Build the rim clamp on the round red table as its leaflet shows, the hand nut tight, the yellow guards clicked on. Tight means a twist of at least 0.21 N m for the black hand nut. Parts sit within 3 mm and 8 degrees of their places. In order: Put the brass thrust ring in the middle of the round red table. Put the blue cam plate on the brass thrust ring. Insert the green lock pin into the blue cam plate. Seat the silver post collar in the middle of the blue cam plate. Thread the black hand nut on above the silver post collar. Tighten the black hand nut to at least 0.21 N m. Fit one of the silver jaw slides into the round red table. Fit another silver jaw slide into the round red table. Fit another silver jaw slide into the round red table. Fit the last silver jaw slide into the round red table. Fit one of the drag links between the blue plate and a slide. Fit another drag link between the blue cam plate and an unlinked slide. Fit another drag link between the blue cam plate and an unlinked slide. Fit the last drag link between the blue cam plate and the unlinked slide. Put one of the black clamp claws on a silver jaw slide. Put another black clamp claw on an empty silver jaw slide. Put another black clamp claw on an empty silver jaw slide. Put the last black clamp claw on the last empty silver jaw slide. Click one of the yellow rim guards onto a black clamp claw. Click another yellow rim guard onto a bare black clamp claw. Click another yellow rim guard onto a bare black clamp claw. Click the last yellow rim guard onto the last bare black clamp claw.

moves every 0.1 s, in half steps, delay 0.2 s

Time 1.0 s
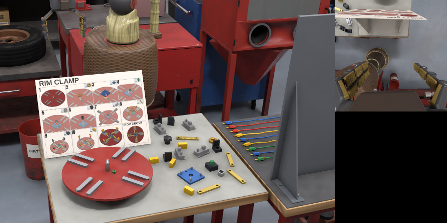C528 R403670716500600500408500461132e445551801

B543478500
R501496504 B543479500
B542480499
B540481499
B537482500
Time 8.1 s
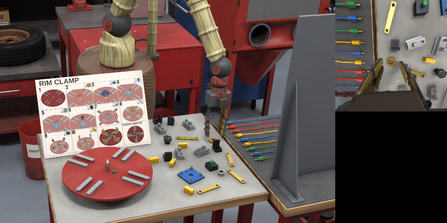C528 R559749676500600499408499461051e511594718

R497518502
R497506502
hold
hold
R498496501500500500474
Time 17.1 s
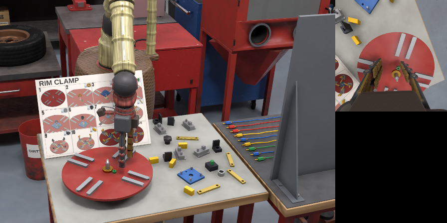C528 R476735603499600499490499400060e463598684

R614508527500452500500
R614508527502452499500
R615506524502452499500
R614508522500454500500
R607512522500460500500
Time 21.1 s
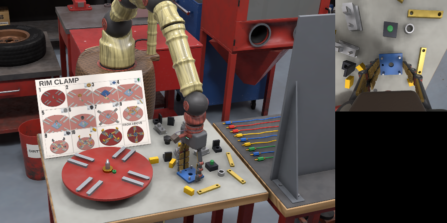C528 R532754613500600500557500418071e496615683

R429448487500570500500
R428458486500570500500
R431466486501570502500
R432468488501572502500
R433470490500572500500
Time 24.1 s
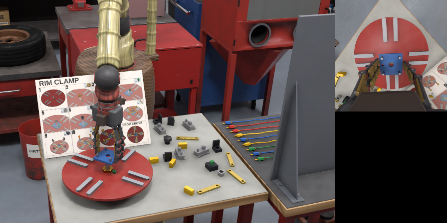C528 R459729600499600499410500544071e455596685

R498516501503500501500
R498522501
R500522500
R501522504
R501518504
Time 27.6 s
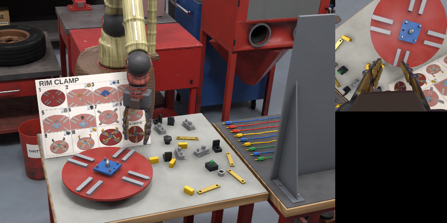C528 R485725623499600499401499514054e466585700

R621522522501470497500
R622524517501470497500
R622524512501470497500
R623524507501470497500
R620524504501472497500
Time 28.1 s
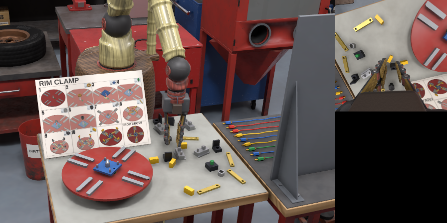C528 R519732629499600499401499486028e483590699

R614526501499476498500
R602528497499478498500
R574530496501484497500
R542528498501492497500
R515516497498496497500
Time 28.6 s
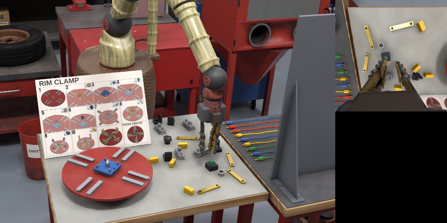C528 R550739629499600499407498463028e501602696

hold
hold
hold
hold
hold
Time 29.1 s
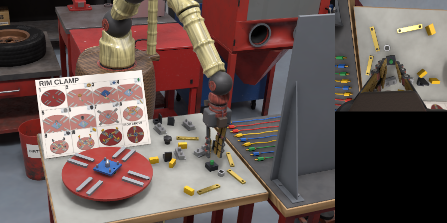C528 R553743628500600499408499460028e505606695

hold
R494496499
hold
hold
hold
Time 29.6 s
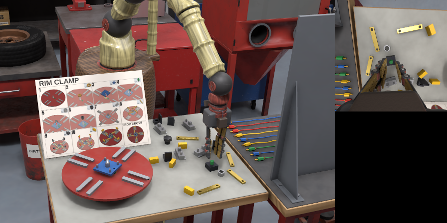C528 R553743628500600499408499460028e505606695

R499512503502500499500
R499524503
R497528502
R498522501500500500500
R495512503
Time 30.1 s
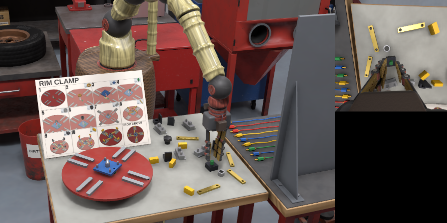C528 R553747628500600500408500460028e505609693

R497500502
hold
R497496502500500500472
hold
hold
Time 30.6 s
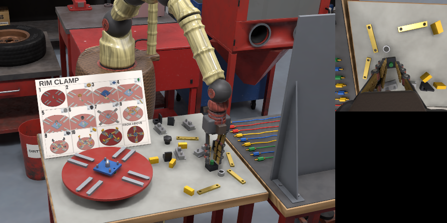C528 R553750628500600500408500460028e506611693

hold
hold
hold
hold
hold
hold
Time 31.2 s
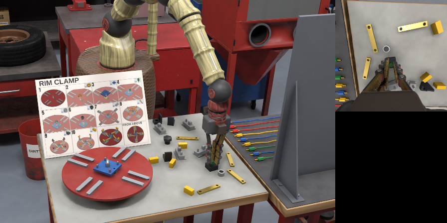C528 R553750628500600500408500460013e506611693

hold
hold
hold
hold
hold
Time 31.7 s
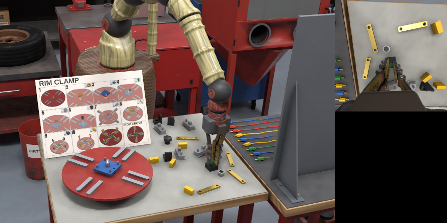C528 R553750628500600500408500460011e506611693

R497496502
R497494502
hold
R497496502
hold
R498494501
R498476501
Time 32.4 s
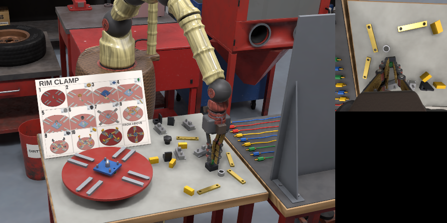C528 R553749628500600500408500460011e506610693

R494454502
R477442494500496500500
R454444485500490500500
R424452474500486500500
R402462465500484500500
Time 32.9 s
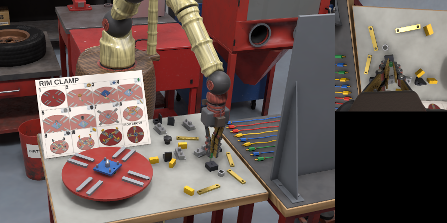C528 R550740627500600499409500458011e503605695

R391468460501482502500
R390470461501480502500
R391470463500478500500
R389472464498478501500
R390472461499478503500
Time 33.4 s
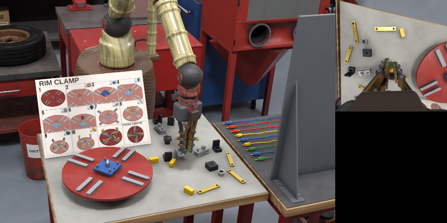C528 R523731617501600500418500443011e488597693

R390472461499478503500
R390472461498478501500
R390474461498480501500
R387480460501480502500
R388490462501480502500
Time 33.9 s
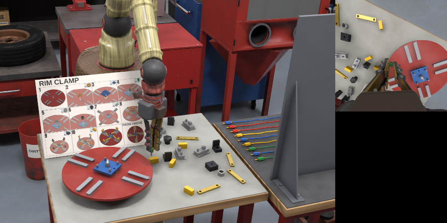C528 R493725607501600499431500427011e473593691

R399506464498482501500
R413522471498486501500
R444532482499490503500
R476532492499494503500
R496518501
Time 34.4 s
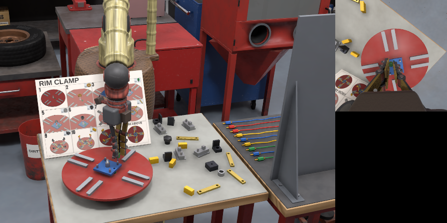C528 R466726597501600500444501417011e459597685

hold
hold
hold
hold
R500498500
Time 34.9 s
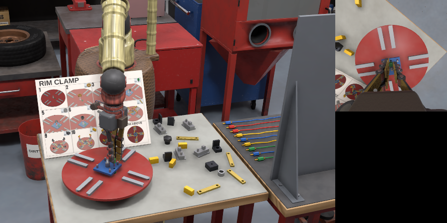C528 R464730596499600500445500416011e458599682

R501502502
R502510503497500499500
R503516505
R502516503
R501516502
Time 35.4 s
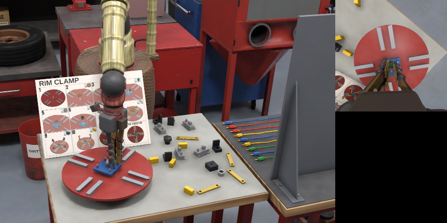C528 R464732596500600499445499416011e458600682

R499516503
R499510503
hold
hold
R501498502500500500510
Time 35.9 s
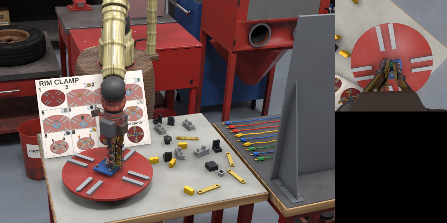C528 R464736596500600499445499416011e458602680

R501498502500500500505
hold
hold
hold
hold
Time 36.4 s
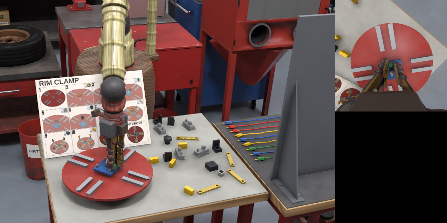C528 R464737596500600499445499416020e458603680

hold
hold
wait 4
R503496505
hold
hold
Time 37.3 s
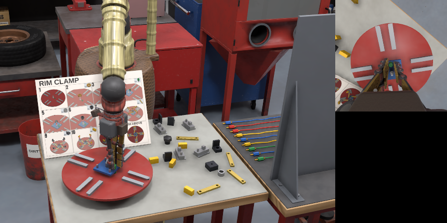C528 R464737596500600499445499416016e458603680

hold
R501474502
R504454502500498500500
R519446507498494501500
R542458515500488500517
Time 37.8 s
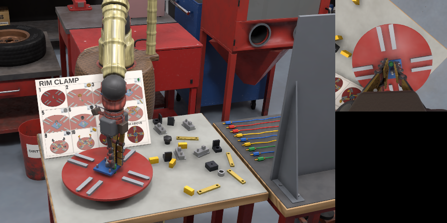C528 R465734596500600499445499416016e458602681

R574478520500478500500
R600498524501470502500
R614510527501466502500
R618512529500462500500
R616514533500460500500
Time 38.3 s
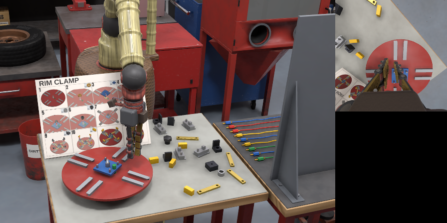C528 R483728600499600499462499407016e466597686

R615514531499460498500
R615514529501460497500
R615512529502458499500
R617512527500458500500
R615514529501460497500
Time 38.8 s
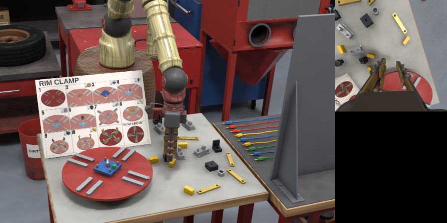C528 R516732608499600499499499400033e482600688

R615514529501460497500
R613514528501462497500
R607516527499466498500
R595520523499472498500
R567522518501480497500
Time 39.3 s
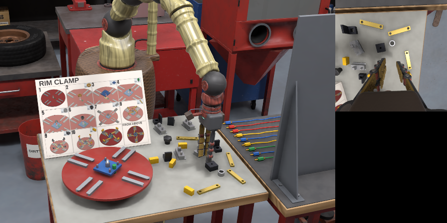C528 R548737615499600499537500407033e500608689

R537522509501488497500
R512512504
R499502503499498498500
hold
hold
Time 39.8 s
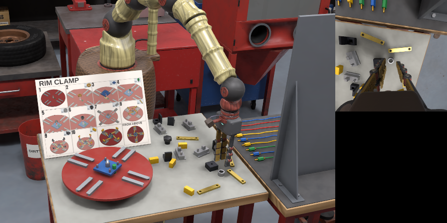C528 R562743618499600499549500413033e509615690

R498496501
hold
R496496501
R494496499
hold
hold
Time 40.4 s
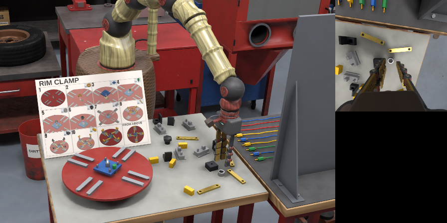C528 R562743618499600499549499413033e509615690

hold
R495510503502500499500
R493526504
R495538503
R498540501
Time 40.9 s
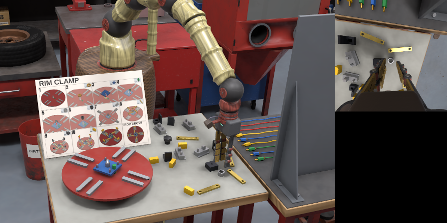C528 R561745618500600500549500413033e509616689

R498534501499500498500
R498524501
R497510502
R497500502
hold
